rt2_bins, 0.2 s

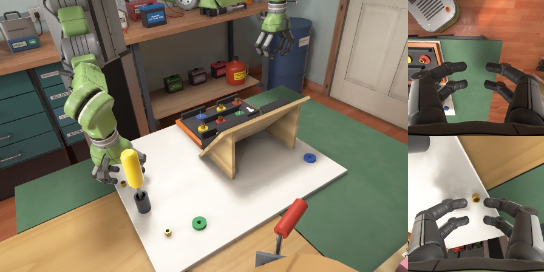R 301 -362 23, -11 18 -98, -86 -52 0, 25, tips 18 -21 130, 18 20 131, -18 21 131, -18 -21 131. L 507 242 156, 0 0 -100, 51 86 0, 30, tips 18 23 131, 18 -23 131, -18 -22 130, -18 23 131. Base. Camera 778 -715 529, -43 69 -59, 88 48 -7

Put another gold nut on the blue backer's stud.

0 128 128 124 128 128 128 218 128 133 128 128 125 128 128 125 128 128 131 128 128 128 128 128 128 128 195 128 128 128 128 128 128 128 128 128 128 128 128 128 128 128
